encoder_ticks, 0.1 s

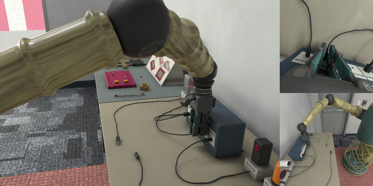R joints 115 15 42 72 -49 -64 52, 904 -91 69, -2 0 -100, 26 97 0, 11. Torso joints 611. Base. Camera 331 -754 557, 42 83 -37, 89 -45 -1
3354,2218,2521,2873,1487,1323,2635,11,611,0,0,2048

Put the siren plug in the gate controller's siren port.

3353,2217,2519,2867,1480,1333,2634,0,611,0,0,2048
